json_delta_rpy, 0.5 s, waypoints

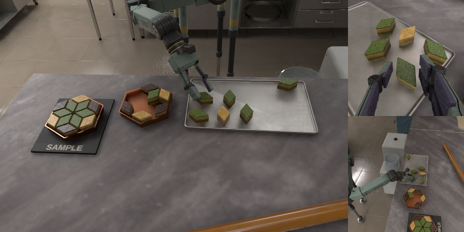R 801 -191 910, 70 36 -62, 46 -89 0, 47. Camera 1503 -343 1541, -69 5 -72, 15 99 -7

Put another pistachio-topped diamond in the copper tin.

{"arm": {"position": {"x": -0.4, "y": 0.1, "z": -1.7}, "grip": 0.26}}
